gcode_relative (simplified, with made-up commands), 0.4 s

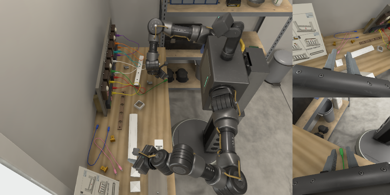R 355 -233 871, -47 -43 -77, -68 74 0, 26. L 491 544 1176, 64 -30 -71, -42 -91 0, 26. Base. Camera 399 878 2101, 5 -58 -81, -100 -9 0

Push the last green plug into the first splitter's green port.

T1 G91 G1 X3.3 Y-0.1 Z-11.6 A-0.1 B0.0 C0.2 S25.7
